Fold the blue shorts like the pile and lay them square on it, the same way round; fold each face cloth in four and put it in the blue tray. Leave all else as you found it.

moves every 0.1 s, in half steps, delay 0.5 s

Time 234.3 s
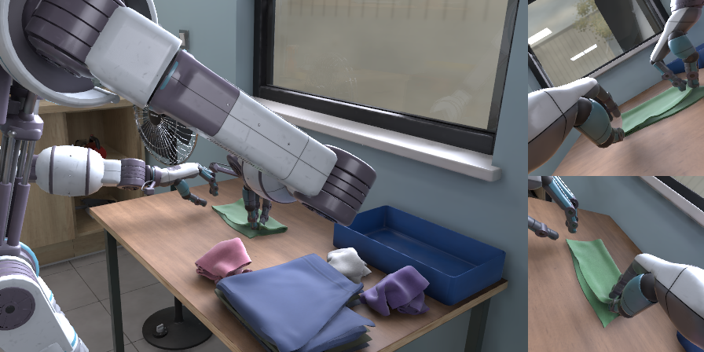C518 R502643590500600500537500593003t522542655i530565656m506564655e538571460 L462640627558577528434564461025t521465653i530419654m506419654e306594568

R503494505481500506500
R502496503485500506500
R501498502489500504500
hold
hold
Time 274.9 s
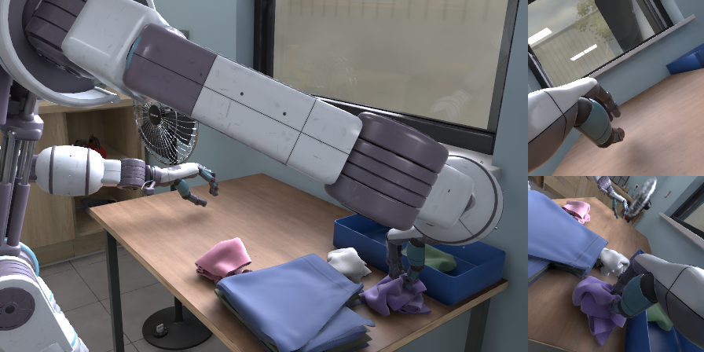C518 R586638501500600508447493585004t521541655i531565656m505567655e542544393 L462640627558577528434564461026t521465653i530419654m506419654e306594568

R498418504e500464484 L498476501483500487500
R498416504e501464486 L498476501481500488500
R498414504e501468486 L499474498483502487500
R495420503e499472487 L499476498484502488500
R496418505503502501500e498472485 L499474498481500488500
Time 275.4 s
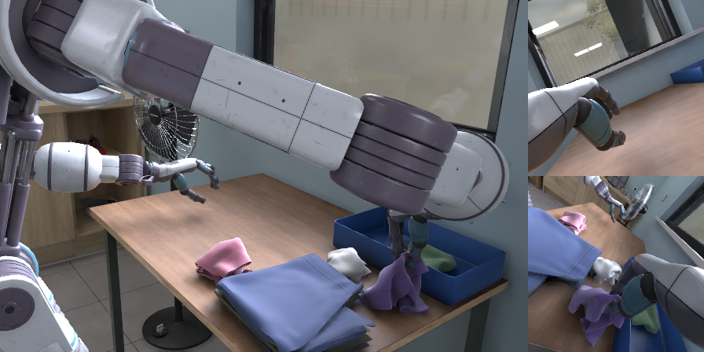C518 R585622502501600509447493585004t521541655i531565656m505567655e542537389 L462635626564575519438564455039t521472653i530412654m506412654e305593569

R497414506504506502500 L500472500481500488500
R494420506505508504500 L498480497481500488500
R495416507506508503500 L502474495483500487500
R492418507506508503500 L502474492483500487500
R493418508506508503500 L504474491481502488500
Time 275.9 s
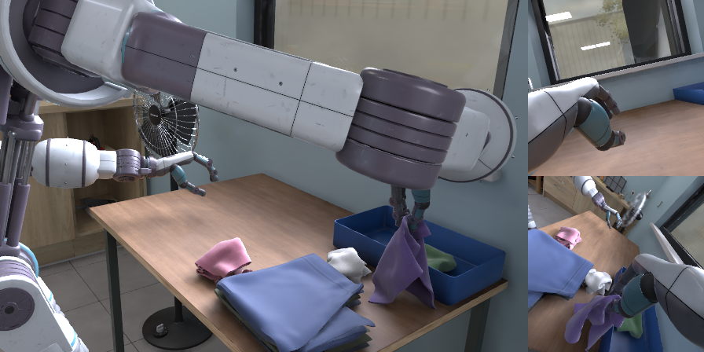C518 R584600502501600509447493585004t521541655i531565656m505567655e542529385 L462628626572569507445563445039t521472653i530412654m506412654e303591570

R492418509506508503500e496474489 L504474491480502486500
R489418513506508503500e497474490 L506474490480500486500
R487420517506508503500e498478492 L505474488479500484500
R486424520507510505500e499484494 L505472485479502484500
R482424524509510504500e499484494 L506472487477502483500
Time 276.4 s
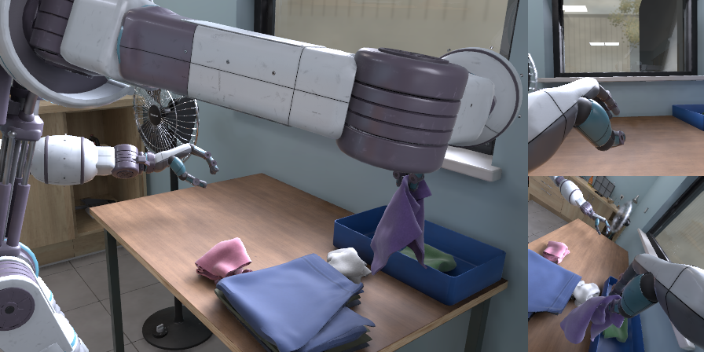C518 R582578504500599514454488588004t521542655i531565655m505567656e541523381 L463621624580560496453559435039t521472653i530412654m506412654e302590569

R477428532509512504500 L506474487476500482500
R471436542509512504500 L506476487477500483500
R466442549509510504500 L506478487479500484500
R461450552509510504500 L506480487479500484500
R460456555509510504500 L508484486480502486500
